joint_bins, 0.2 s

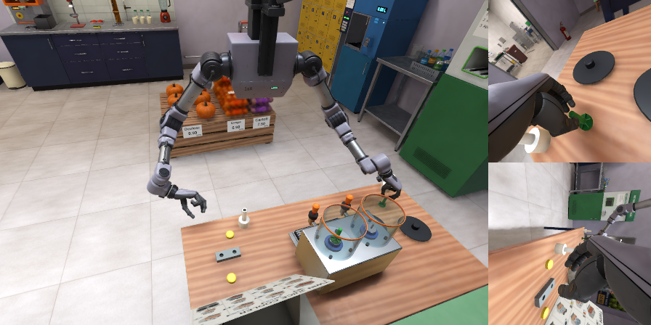R joints -6 38 85 99 -74 -156, 399 -341 133, 67 38 -64, -50 87 -1, 36, tips 15 21 125, 23 72 125, 5 72 126, -11 40 66, -27 38 59. L joints 1 35 56 5 -38 59, 384 668 72, 0 0 -100, -54 -84 0, 20, tips 15 -30 124, 22 -65 125, 5 -63 125, -11 -40 66, -27 -38 59. Torso joints 569. Base. Camera 1135 -277 1038, -75 15 -64, 17 99 3

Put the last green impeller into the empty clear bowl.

128 128 128 128 128 128 96 128 128 128 128 128 128 128 128 128 128 128 128 128 128 128 130 127 123 127 131 127 36 128 126 128 128 131 128 128 131 128 128 128 128 128 128 128 128 128 128 128
